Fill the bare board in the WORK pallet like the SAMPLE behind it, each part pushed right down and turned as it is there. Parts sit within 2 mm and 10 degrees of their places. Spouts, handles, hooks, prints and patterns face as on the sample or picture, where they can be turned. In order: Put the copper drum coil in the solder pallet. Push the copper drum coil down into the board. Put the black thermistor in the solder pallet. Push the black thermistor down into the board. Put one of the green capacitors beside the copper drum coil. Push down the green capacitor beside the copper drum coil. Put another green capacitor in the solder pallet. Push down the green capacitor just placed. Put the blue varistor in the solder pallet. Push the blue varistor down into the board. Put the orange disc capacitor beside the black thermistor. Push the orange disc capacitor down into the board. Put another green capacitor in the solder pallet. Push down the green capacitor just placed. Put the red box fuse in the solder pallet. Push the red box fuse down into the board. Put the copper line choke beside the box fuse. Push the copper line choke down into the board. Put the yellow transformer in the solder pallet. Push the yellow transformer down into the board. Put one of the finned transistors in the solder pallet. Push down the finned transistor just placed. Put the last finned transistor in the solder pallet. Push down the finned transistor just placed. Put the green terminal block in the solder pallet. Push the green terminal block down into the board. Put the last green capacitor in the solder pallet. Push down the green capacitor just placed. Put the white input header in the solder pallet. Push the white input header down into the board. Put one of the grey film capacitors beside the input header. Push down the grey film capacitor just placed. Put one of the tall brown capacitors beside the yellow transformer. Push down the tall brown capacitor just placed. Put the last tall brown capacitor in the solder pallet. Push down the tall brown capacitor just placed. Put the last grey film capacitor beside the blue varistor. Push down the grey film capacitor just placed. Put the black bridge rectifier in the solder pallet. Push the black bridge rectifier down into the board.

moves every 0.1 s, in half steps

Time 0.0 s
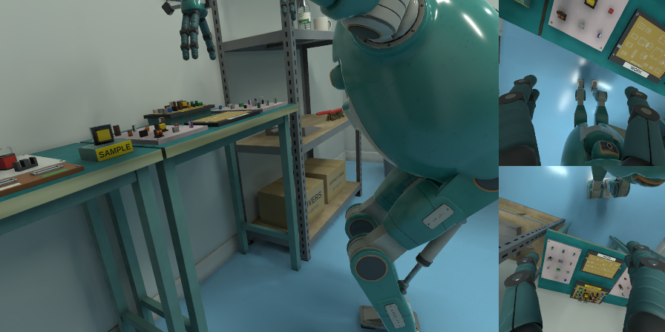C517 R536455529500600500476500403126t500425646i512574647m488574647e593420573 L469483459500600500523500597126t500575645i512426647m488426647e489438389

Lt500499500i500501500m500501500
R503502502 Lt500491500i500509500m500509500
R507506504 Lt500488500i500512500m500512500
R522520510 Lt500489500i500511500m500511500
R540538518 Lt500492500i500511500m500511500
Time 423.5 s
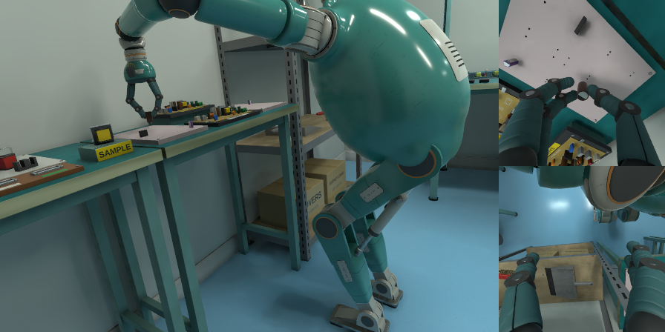C517 R589475590514598490438501422126t500425646i512574647m488574647e652436612 L420516484500600500400500501015t500516646i512481646m488488648e468454427

L605482554502502497500e511490488
L620490560502502497500e508488493
L625496563502502497500e501492503
L627502564503502495500e495490513
L624502562503502495500e490484526
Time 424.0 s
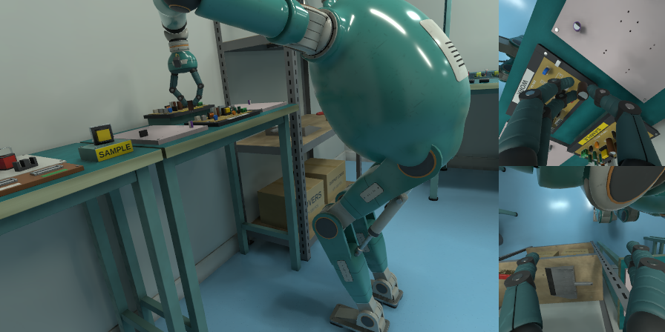C517 R589475590514598490438501422126t500425646i512574647m488574647e652436612 L451514500502600502400502503015t500516646i512481646m488488648e469452427

L610506557503502495500
L593514547
L562520532
L531520518
L512518507
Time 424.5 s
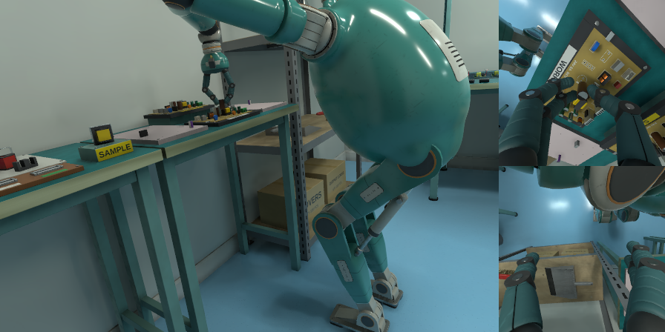C517 R589475590514598490438501422126t500425646i512574647m488574647e652436612 L472517511504600503400503504015t500516646i512481646m488488648e466449435

L503514499
L500508500501500498500
hold
hold
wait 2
L498504499
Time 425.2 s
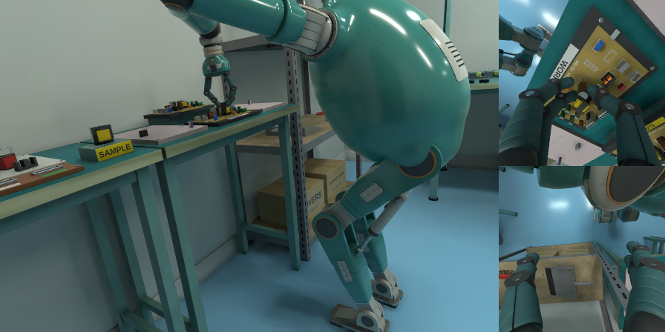C517 R589475590514598490438501422126t500425646i512574647m488574647e652436612 L472519511504600504400504504015t500516646i512481646m488488648e466450435

L497506496
L497510496
L498512499
hold
hold
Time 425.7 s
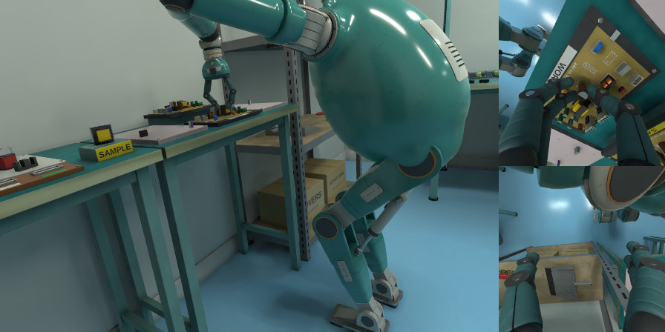C517 R589475590514598490438501422126t500425646i512574647m488574647e652436612 L472521510504600503400504504015t500516646i512481646m488488648e465450435

hold
L500500500501498498500
hold
L500500500501498498500
hold
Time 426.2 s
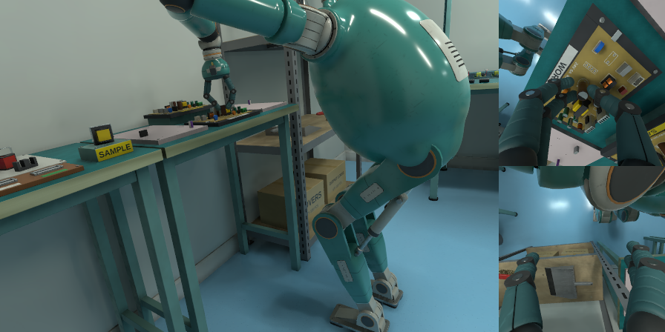C517 R589475590514598490438501422126t500425646i512574647m488574647e652436612 L472521510506600504400506503015t500516646i512481646m488488648e466450435

hold
L500502500
L500506500
L500508500
L500506500
L501504498500494500500
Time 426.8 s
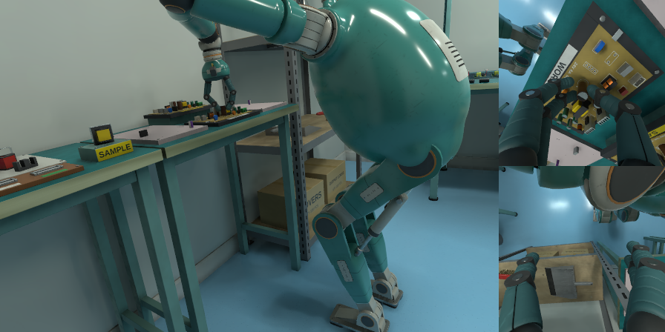C517 R589475590514598490438501422126t500425646i512574647m488574647e652436612 L472522511506600504400505503015t500516646i512481646m488488647e466451435

L501504498498488499500
L501504498498490499500
hold
hold
L500500500
L501498498501500498500
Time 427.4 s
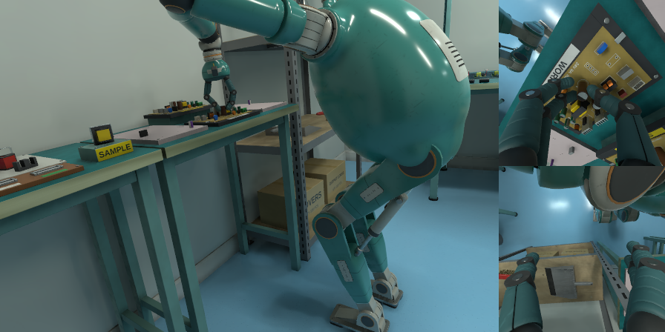C517 R589475590514598490438501422126t500425646i512574647m488574647e652436612 L472522511505600504400506497014t500516646i512481646m488488648e466451435

L499496497507500495500
L497496496511500492500
L501494503495500504500
L507492508480500516500
L503492506488500509500
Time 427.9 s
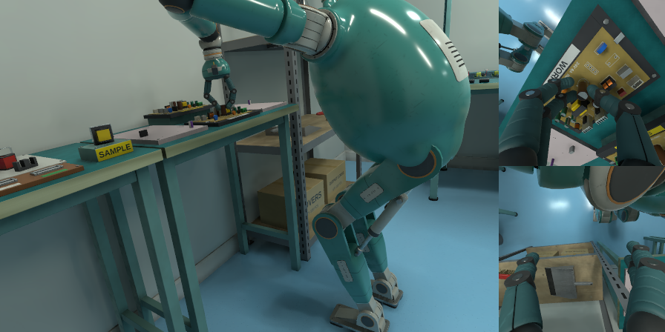C517 R589475589514598490438501422126t500425646i512574647m488574647e652436612 L472521511503600502400503497015t500516646i512481646m488487648e465450437

L499496497505500496500
L497498494508500493500
hold
hold
hold
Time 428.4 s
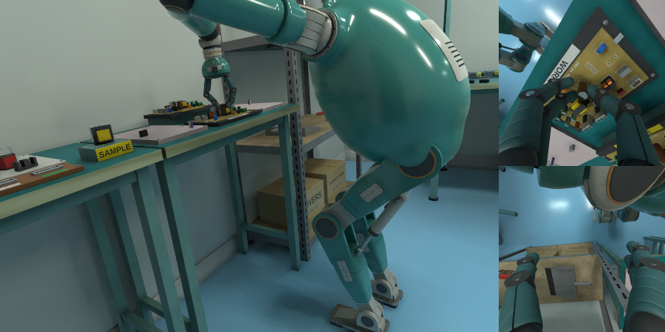C517 R589475590514598490438501422126t500425646i512574647m488574647e652436612 L472521511505600504400505497015t500516646i512481646m488487648e466451434

hold
hold
hold
L500502500501506498500
L498506499503512499500
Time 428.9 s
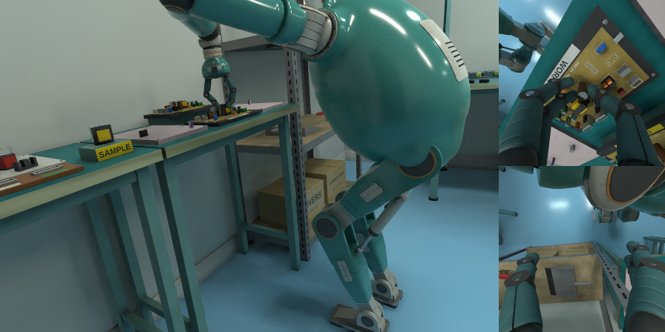C517 R589475590514598490438501422126t500425646i512574647m488574647e652436612 L472521511506600504400506499015t500516646i512481646m488487648e466451434

L498504499502510501500
L500500500500504500500
hold
hold
hold
L500504500
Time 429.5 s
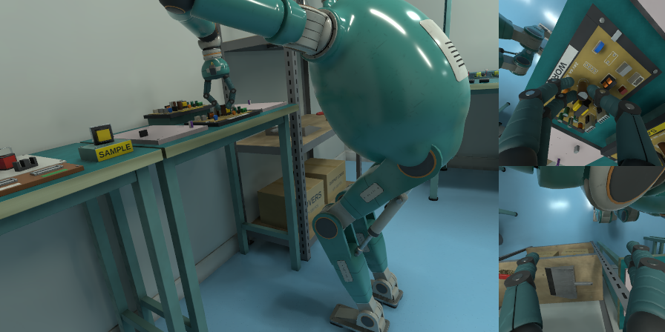C517 R589475590514598490438501422126t500425646i512574647m488574647e652436612 L472521510506600504400506503015t500516646i512481646m488487648e466451434

L500508500
L500510500e501494503
L500508500
L500506500500494500500
L503504499500488500500
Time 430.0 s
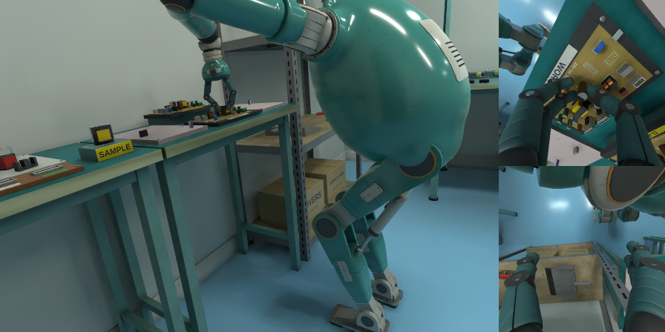C517 R590475590514598490438501422126t500425646i512574647m488574647e652436612 L472522511505600505400505502014t500515645i512481646m488487647e466450434

L501504498
L500504500498496499500
Lt500501500m500502498
Lm500503498
hold
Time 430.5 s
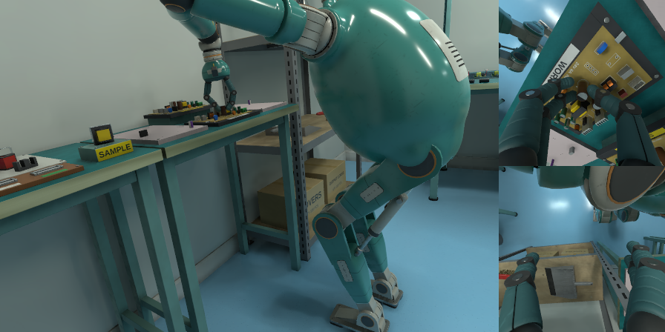C517 R589475590514598490438501422126t500425646i512574647m488574647e652436612 L472523511505600505400506497015t500516646i512481646m488487647e466450435

Lt500499500m500506498
Lm500504498
Lt500499500m500501500
L500498500t500501500i500499500m500498500
L500494500t500502500i500497500m500497501
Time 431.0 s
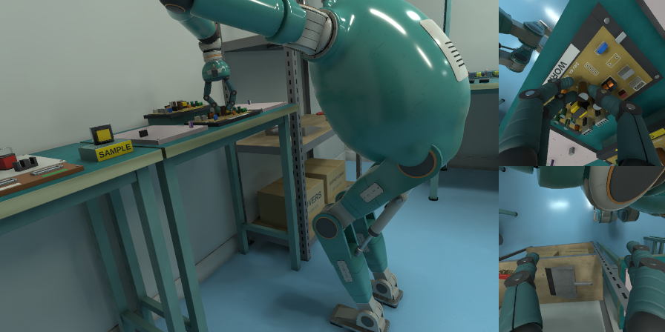C517 R589475590514598490438501422126t500425646i512574647m488574647e652436612 L472523511506600504400506497017t500518646i512481646m488487646e466450435

L500488500t500503500i500496500m500496500
L500480500t500503500i500498500m500496500
L500474500i500501500m500495500
L506476501499502502500m500495500
L511482504497504505500
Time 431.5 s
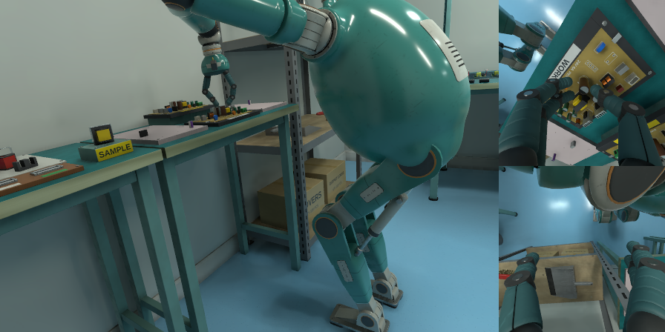C517 R589475590514598490438501422126t500425646i512574647m488574647e652436612 L472518511506600504400506497024t500521646i512478646m488482647e466449434

L519490506496508507500m500498500
L523498508495510509500t500500499
L518504505496508507500
L510506503
L503506502
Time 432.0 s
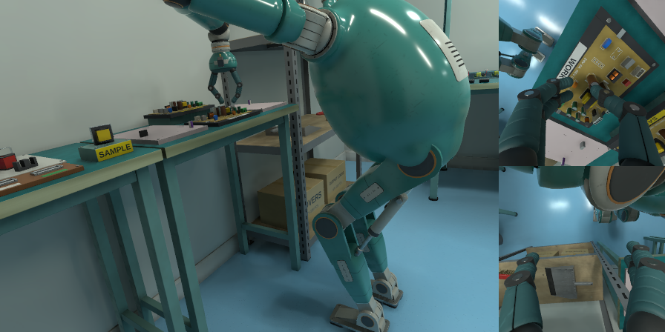C517 R589475590514598490438501422126t500425646i512574647m488574647e652436612 L477517512499600501400499504025t500521645i512479646m488479647e465447439

L502506501
L500508500
L501510498
L501512498
L501514498t500501501
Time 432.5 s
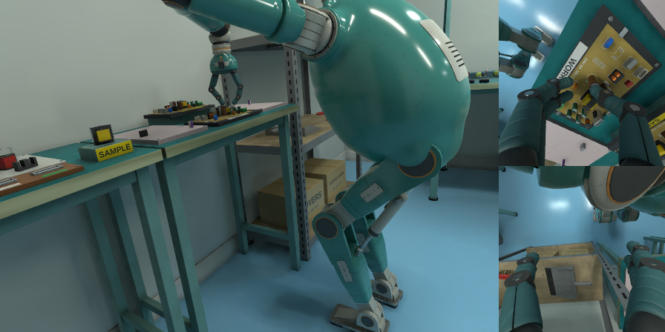C517 R590475590514598490438501422126t500425646i512574647m488574647e652436612 L477518512499600501400499504024t500521644i512479646m488479647e465448439

L498516499498500499500
L498514499
L501512498t500502502
hold
Lt500502501
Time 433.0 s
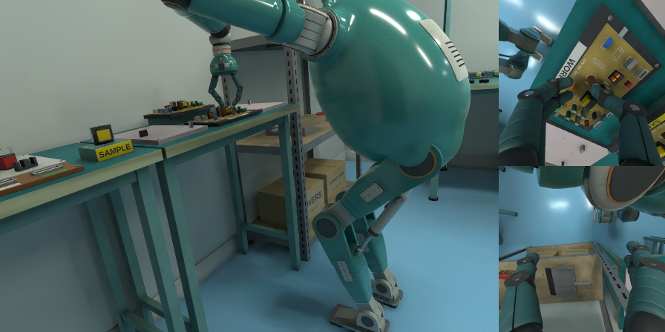C517 R590475590514598490438501422126t500425646i512574647m488574647e652436612 L477519512498600501400498504025t500521645i512479646m488479647e464448439

Lt500502501
L501512498
L501514498
L501516498
L501518498t500502502
L501518498t500503502
hold
L501518498
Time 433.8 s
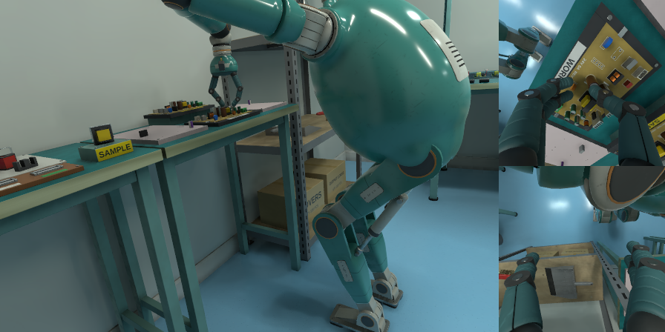C517 R590475590514598490438501422126t500425646i512574647m488574647e652436612 L477520512497600501400497504023t500519644i512479646m488479647e464448439

Lt500505503
Lt500506503
Lt500507503
Lt500508503
L501516498t500505502m500501500
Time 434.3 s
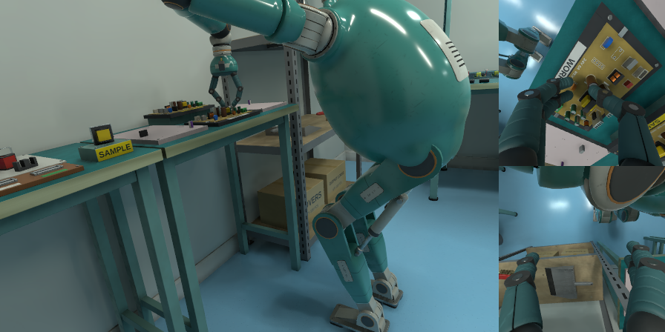C517 R590475590514598490438501422126t500425646i512574647m488574647e652436612 L477520512497600501400497504022t500519644i512479646m488479647e464448439

L501504498i500501500
L501494503t500505503
L499490522499492497500t500505502
L500488546501484498500t500502501e491480550
L500492578501474498500t500498499
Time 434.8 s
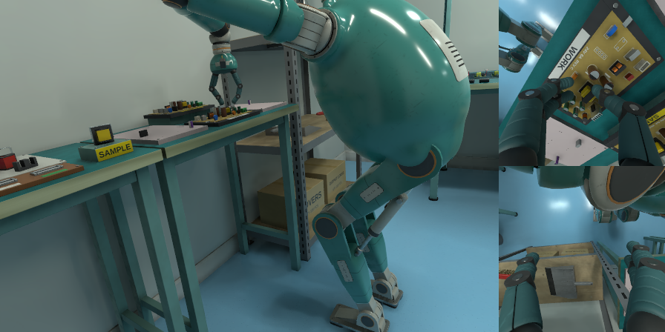C517 R589475590514598490438501422126t500425646i512574647m488574647e652436612 L477517519499600501400499496026t500524647i512480646m488480647e463446445

L500498603500466500500
L499502616500462500500
L502500620500460500500
L501500622500460500500e508490621
L501500617502462501500e517492613
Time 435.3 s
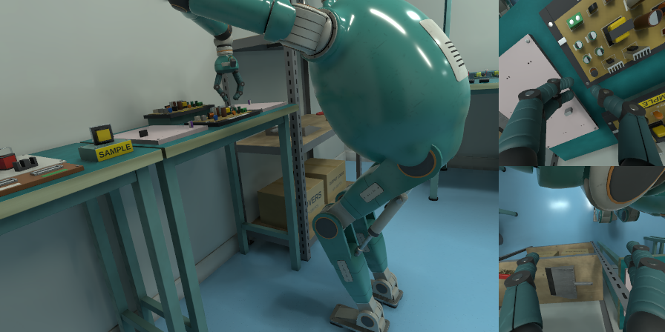C517 R589475590514598490438501422126t500425646i512574647m488574647e652436612 L477518547499600499407499464024t500521646i512480646m488480647e461442477

L500502607502464501500
L501508590503470499500
L499514559503480499500
L500518530502490501500
L499516511
